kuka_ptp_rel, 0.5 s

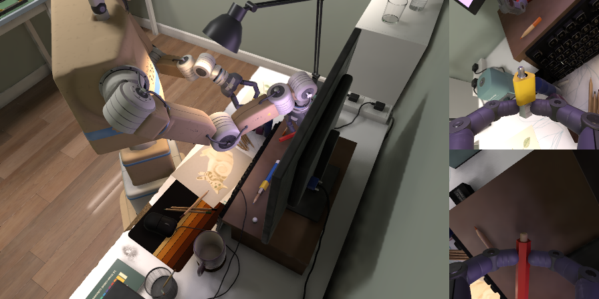R joints 45 -2 -4 70 4 -110 85, 522 -249 164, 7 1 -100, 10 -99 0, 7, tips 0 -13 129, 0 11 129. L joints 18 -2 -51 101 13 -61 49, 452 -53 177, 68 -44 -59, -73 -29 -62, 9, tips 0 14 130, 0 -12 131. Torso joints 545. Base. Camera 78 -846 1020, 18 58 -79, 94 -33 -3

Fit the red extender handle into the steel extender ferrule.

R: PTP_REL {A1 0.54, A2 0.63, A3 -2.76, A4 -0.44, A5 6.97, A6 -0.32, A7 -4.89}
R: GRIP(0.0)
L: PTP_REL {A1 -4.09, A2 -4.34, A3 4.66, A4 0.09, A5 2.74, A6 0.57, A7 -9.95}
L: GRIP(0.0)
SET_torso({t1 3.9})
